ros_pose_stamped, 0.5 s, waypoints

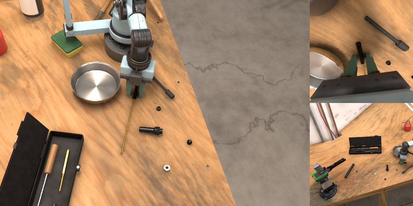R 202 -15 15, 10 -4 -99, 38 92 0, 28. Camera 780 -180 867, -51 21 -83, 24 97 10
pose: {position: {x: 0.2024, y: -0.0146, z: 0.0148}, orientation: {x: 0.194, y: 0.980, z: -0.011, w: 0.053}}
gripper: {position: 0.0281}

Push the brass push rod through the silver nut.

pose: {position: {x: 0.2027, y: -0.0146, z: 0.0143}, orientation: {x: 0.194, y: 0.980, z: -0.011, w: 0.052}}
gripper: {position: 0.0001}
